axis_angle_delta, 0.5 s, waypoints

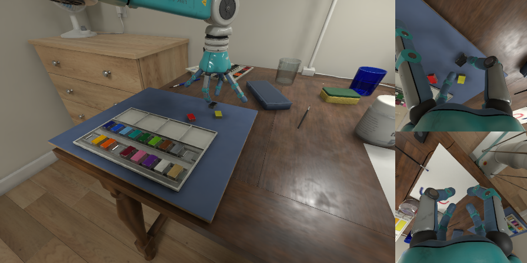R 336 -271 209, 1 1 -100, 0 100 1, 34, tips 0 -24 123, 24 0 123, 0 24 123, -24 0 123. L 592 232 48, 0 1 -100, 100 -7 0, 34, tips 0 23 123, 96 0 108, 0 -24 124, -96 0 109. Base. Head 29 37. Camera 153 42 266, 70 39 -60, 48 -88 0

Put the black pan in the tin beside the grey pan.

right position: 0.0 0.0 0.0; thumb: 0.0 0.0 0.0; index: 0.0 0.0 0.0; middle: 0.0 0.0 0.0; ring: 0.0 0.0 0.0
left position: 0.1 0.0 -2.9; gripper: 2.3; thumb: 0.0 -0.4 0.1; index: 0.0 0.0 0.0; middle: 0.0 0.7 -0.1; ring: -0.1 0.0 0.0
base: 0.0 0.0 0.0
head: 0.2 -0.1
